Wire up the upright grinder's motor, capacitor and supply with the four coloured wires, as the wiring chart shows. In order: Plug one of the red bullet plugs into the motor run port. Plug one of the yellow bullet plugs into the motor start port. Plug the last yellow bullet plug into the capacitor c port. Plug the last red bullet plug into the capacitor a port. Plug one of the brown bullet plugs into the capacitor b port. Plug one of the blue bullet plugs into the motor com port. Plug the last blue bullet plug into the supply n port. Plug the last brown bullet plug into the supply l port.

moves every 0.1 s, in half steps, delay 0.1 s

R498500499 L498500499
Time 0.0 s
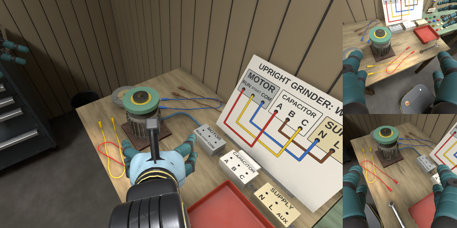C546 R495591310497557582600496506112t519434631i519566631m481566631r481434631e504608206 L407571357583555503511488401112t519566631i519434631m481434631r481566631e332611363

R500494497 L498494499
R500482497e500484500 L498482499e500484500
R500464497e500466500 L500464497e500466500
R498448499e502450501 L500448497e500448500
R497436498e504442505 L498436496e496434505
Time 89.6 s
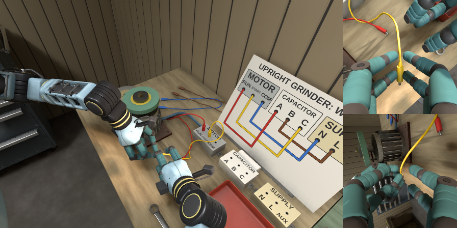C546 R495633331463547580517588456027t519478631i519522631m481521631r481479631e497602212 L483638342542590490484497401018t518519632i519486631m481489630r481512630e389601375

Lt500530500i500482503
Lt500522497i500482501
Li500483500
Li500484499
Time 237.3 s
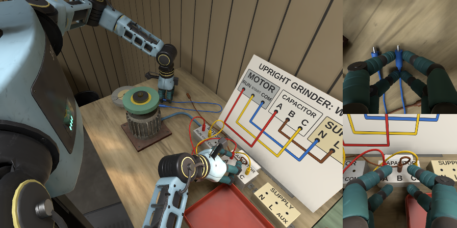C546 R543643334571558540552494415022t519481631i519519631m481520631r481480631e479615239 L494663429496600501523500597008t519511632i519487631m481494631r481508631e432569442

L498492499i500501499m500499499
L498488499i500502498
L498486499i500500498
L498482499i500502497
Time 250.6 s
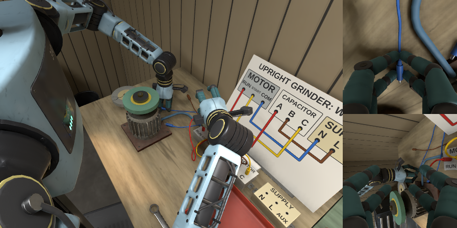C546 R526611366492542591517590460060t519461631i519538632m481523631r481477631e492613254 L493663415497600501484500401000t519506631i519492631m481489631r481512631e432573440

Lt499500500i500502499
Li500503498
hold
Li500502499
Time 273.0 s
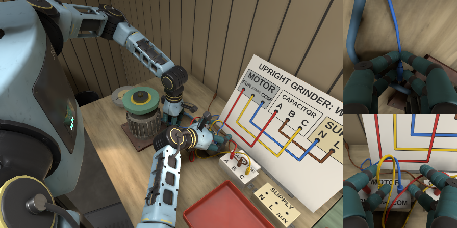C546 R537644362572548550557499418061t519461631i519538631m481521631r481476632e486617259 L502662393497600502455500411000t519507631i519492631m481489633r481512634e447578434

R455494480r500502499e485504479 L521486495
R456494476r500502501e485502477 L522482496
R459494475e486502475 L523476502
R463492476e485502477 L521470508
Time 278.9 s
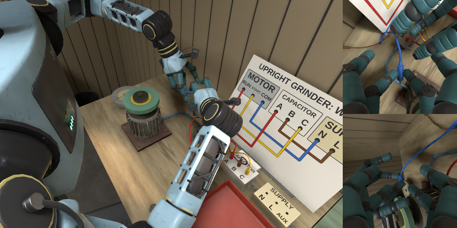C546 R522617382486542590509591459061t519461631i519539631m481521631r481479631e488616272 L514618391542589482459501409088t519556631i519452634m481490634r481513636e428563443

R492516531
R493516530
R494512525
R496510519
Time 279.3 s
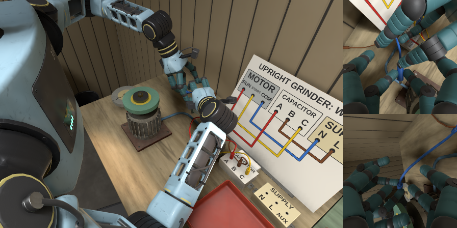C546 R521620388486541590509591460061t519461631i519539631m481521631r481479631e488615276 L514617391542589482459501409088t519556631i519452634m481490634r481513636e428563443

hold
hold
R498498499
hold
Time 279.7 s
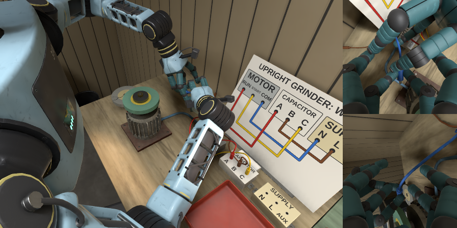C546 R520621390486541590508591460061t519461631i519539631m481521631r481479631e488615277 L514617391542589482459501409088t519556631i519452634m481490634r481513636e428563443

hold
Rt500516500i500486500m500490499r500512498
Rm500484494r500516494
Ri500487500m500484494r500516494
Ri500493500m500484493r500516493
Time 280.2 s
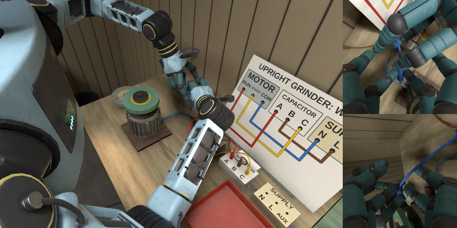C546 R520621390486541590508591460034t519476631i519527631m481510628r481491628e488615277 L514618391542589482459501409088t519556631i519452634m481490634r481513636e428563443

Rm500485492r500515492
Rm500485492
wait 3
Lt500489499i500502497m500506497r500487495
L497496498
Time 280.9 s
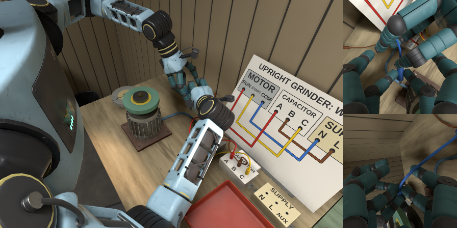C546 R520621390486541590508591460030t519477631i519523631m481509628r481492628e488615277 L514618391542589482459501409087t519555631i519452634m481490634r481513636e428563443

L494488498t500489500i500504498
L489476502t500487500i500509499
L482458504t500487500i500511499m500506497r500489496
R499498494 L479446509t500488500i500511500m500503499
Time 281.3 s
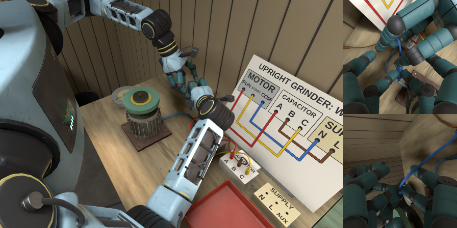C546 R520621390486541590508591459030t519477631i519523631m481509628r481492628e488615277 L513615391542589482459501409064t519539631i519459631m481492632r481505633e426562443

R507492483 L480448525503504500500t500489500i500512500
R516486467499502494500 L485460541506508502500t500495500i500511500m500503499
R531478446498508479500 L504482550515524503500t500496500i500505500m500503499
R542474432495512459500 L521504550524540508500t500499500i500501500m500498499r500500499
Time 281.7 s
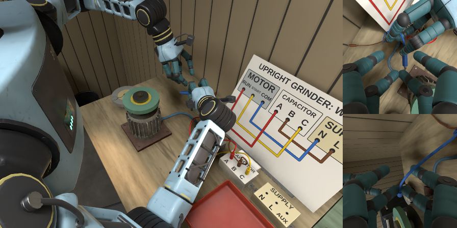C546 R522619387487542590510591459030t519477631i519523631m481509628r481492628e488615274 L510607396541589483456503410040t519528631i519472631m481492632r481505633e421559444

R552474421490516441500 L533520546530552509500t500498500i500502500m500483499r500521498e546502498
R557474420486518433500 L540528541532556511500
R557476425483518428500 L542532538530558509500
R554480428478518428500e511494444 L543536533529558511500
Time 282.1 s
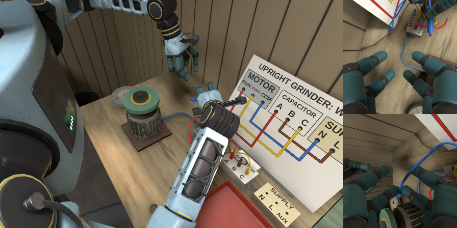C546 R532616374510548587534581452030t519477631i519523631m481509627r481492628e489616263 L516611405532594487432513428036t519526631i519473631m481479632r481521632e430560443

R555484431473518429500e511492451 L544538532529558511500i500501500
R557486430469518431500 L545542527526560511500r500501500
R557488430465518433500 L549542525525560513500
R559490429461518435500 L548546522522560514500
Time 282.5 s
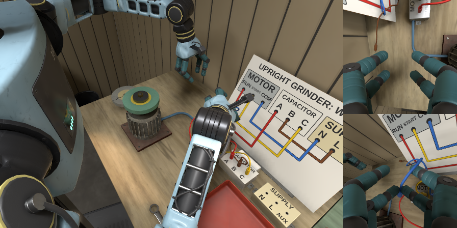C546 R542613363539550577556553437030t519477631i519523631m481509627r481492628e490614255 L523618410521597492411516458035t519525631i519474631m481475631r481526631e441562441

R564494425457518437500 L548546522521560515500
R569496421456518441500e516484464 L549550521519562514500
R572502417461514452500e516480457 L550554516518562516500
R572506414470512466500e515476449 L551554512516560516500
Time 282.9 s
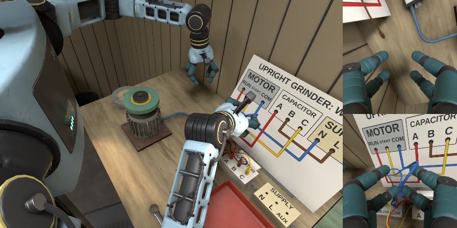C546 R553612350564549560562515423029t519477631i519523631m481509627r481492628e493612249 L531626415510599498401510494035t519525631i519474631m481475631r481526631e454565435

R564510418482508480500e509478447 L545552505512550514500
R551512429 L539544501510540510500
R537510445 L527536497506524505500
R525508461 L516526494
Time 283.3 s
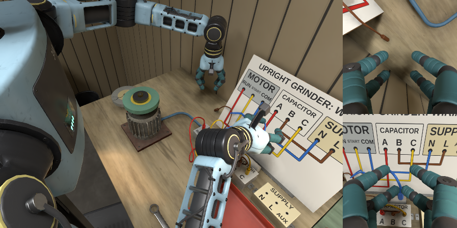C546 R564614337572546552559499419029t519477631i519523631m481509627r481492627e493609240 L539635416501600502403501523035t519525631i519474631m481475631r481526631e464567427

R514504478
L502506497
hold
hold
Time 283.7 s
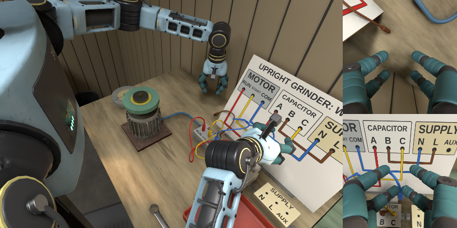C546 R567615333572546552559499419029t519477631i519523631m481509627r481492627e493608238 L541638416501600503403500526035t519525631i519474631m481475631r481526631e465568426

hold
L494500501495494494500t500498500i500503500m500503500r500498500
L493502503488488489500t500496499i500506499m500506498r500494499
L490504503477478481500t500487496i500519494m500520493r500481494
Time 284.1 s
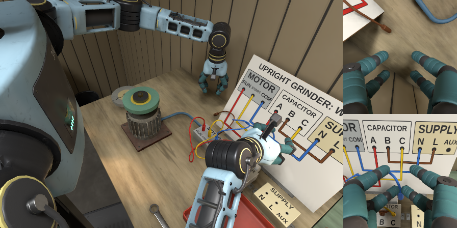C546 R567615333572546552559499419029t519477631i519523631m481509627r481492627e493608238 L541638416503600502403502524033t519524631i519476631m481476631r481525631e464569427

L492508501469470475500t500496500i500506499m500506499r500494499
L490514500459466471500t500490497i500516495m500516495r500485495
L491516496455464470500t500505502i500493503m500492503r500507503e434522534
L490518493452464471500t500505502m500491503e435522529
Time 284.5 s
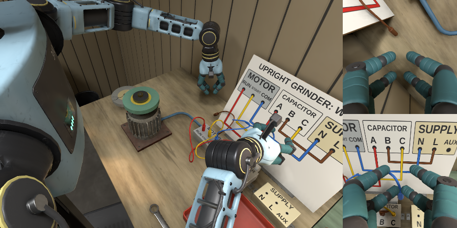C546 R567615333572546552559499419029t519477631i519523631m481509628r481492627e493608238 L540640416518597486402519506009t519515629i519490628m481490627r481511628e454572433

L491520491448462473500
L493522490447464474500
L494524491445466478500
L495526489444468479500
